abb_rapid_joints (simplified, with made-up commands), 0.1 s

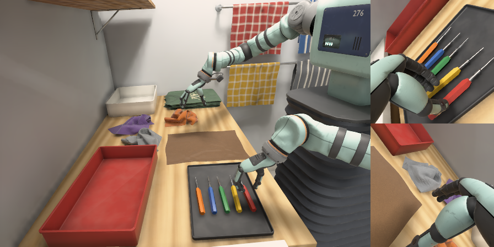R joints 30 57 -37 109 56 -79 72, 488 -275 926, 0 0 -100, 100 0 0, 81, tips 13 -10 103, 18 89 104, 3 90 105. L joints 19 35 -41 108 34 -80 68, 432 158 830, 0 0 -100, -99 13 0, 24, tips 13 -21 105, 18 -58 105, 4 -58 106. Torso joints 329. Base. Camera 678 592 1258, -15 -89 -43, -98 19 -5
T_ROB_R: MoveAbsJ [29.6,57.0,-36.9,109.3,56.3,-78.7,71.9], v10, fine, tool0;
T_ROB_R: g_MoveTo 80.6;
T_ROB_R: Set_thumb [12.6,-10.3,103.3];
T_ROB_R: Set_index [17.8,89.0,104.3];
T_ROB_R: Set_middle [3.4,89.6,105.3];
T_ROB_L: MoveAbsJ [19.0,34.6,-40.8,107.6,33.9,-79.9,68.2], v10, fine, tool0;
T_ROB_L: g_MoveTo 24.2;
T_ROB_L: Set_thumb [12.6,-20.9,104.7];
T_ROB_L: Set_index [17.6,-57.7,105.5];
T_ROB_L: Set_middle [3.6,-57.7,105.6];
Set_torso [329.2];
Set_base [0.0,0.0,0.0];

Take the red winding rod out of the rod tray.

T_ROB_L: MoveAbsJ [18.7,34.4,-41.1,106.9,33.1,-78.8,67.9], v30, fine, tool0;
T_ROB_L: g_MoveTo 23.7;
T_ROB_L: Set_thumb [12.5,-21.3,104.6];
T_ROB_L: Set_index [17.7,-57.5,105.5];
T_ROB_L: Set_middle [3.6,-57.4,105.6];
